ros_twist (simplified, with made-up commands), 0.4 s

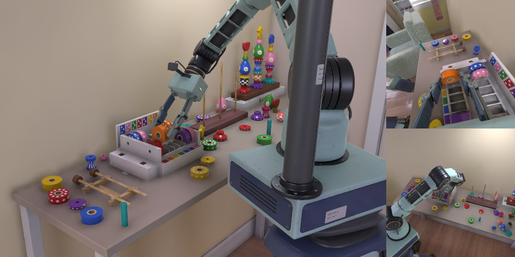R 502 127 116, -28 65 -71, 92 39 0, 51. Base. Camera -613 630 591, 82 -44 -36, -47 -88 1

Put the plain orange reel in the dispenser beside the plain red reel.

twist: {linear: {x: 0.000, y: 0.002, z: -0.028}, angular: {x: 0.00, y: 0.00, z: 0.00}}
gripper: {position: 0.046}
cmd_vel: {linear: {x: 0.000, y: 0.000}, angular: {z: 0.000}}
